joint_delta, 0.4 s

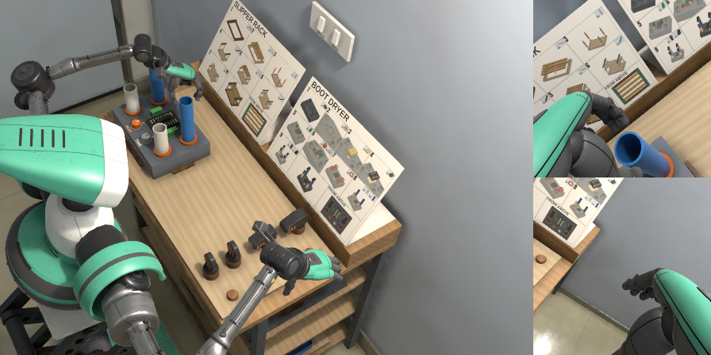R joints 57 105 -21 115 99 -74 20, 431 -412 1105, 0 0 -100, 100 0 0, 96, tips 15 -12 123, 21 106 124, 4 106 125, -13 107 122, -28 104 102. L joints 99 83 -72 110 91 -68 21, 511 329 1026, -2 -13 -99, -99 17 0, 53, tips 15 -11 124, 23 -78 125, 6 -79 125, -10 -40 59, -22 -40 52. Torso joints 203. Base. Camera -104 -943 2378, 38 51 -77, 84 -54 5

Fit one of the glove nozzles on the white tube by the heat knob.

R498498502499498499500500 L587462488572479424626499t500498500i500499500m500499501r500500504l501502507 B500500500
